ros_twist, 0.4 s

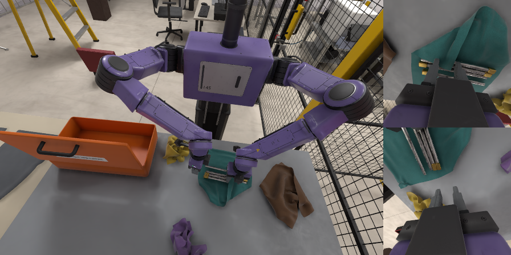R 412 -58 962, 0 0 -100, 98 -17 0, 29. L 404 119 880, 0 0 -100, -1 -100 0, 40. Base. Camera 748 -62 1657, -62 -5 -78, -14 99 4

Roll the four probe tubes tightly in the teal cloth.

right_twist: {linear: {x: 0.000, y: 0.000, z: 0.000}, angular: {x: 0.00, y: 0.00, z: 0.00}}
right_gripper: {position: 0.029}
left_twist: {linear: {x: 0.000, y: 0.000, z: -0.015}, angular: {x: 0.00, y: 0.00, z: 0.00}}
left_gripper: {position: 0.040}
cmd_vel: {linear: {x: 0.000, y: 0.000}, angular: {z: 0.000}}
